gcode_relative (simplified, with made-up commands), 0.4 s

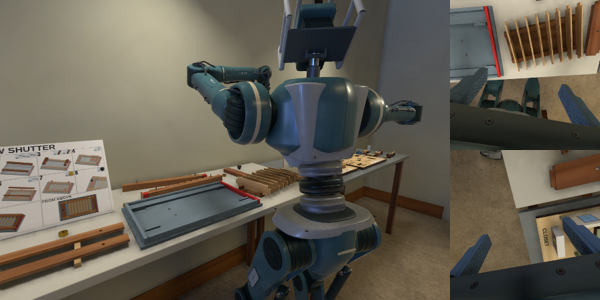R 329 -373 158, -1 1 -100, 95 31 -1, 110. L 353 -2 337, 0 0 -100, 0 -100 0, 109. Base. Camera -520 465 388, 93 -31 -19, -32 -95 0

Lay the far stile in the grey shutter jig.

T2 G91 G1 X17.8 Y42.9 Z-32.2 A0.0 B0.0 C14.1 S56.0
